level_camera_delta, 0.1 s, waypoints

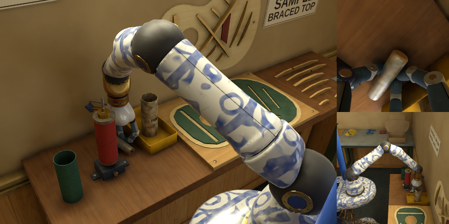R -130 687 781, 0 100 0, 65 0 76, 16, tips 0 -24 147, 7 10 142, -7 10 141. Base. Camera 706, 1 59 81, 100 -2 0

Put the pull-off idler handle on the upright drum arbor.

R500498501500500500485t500521491i491488493m509488493 B500501500
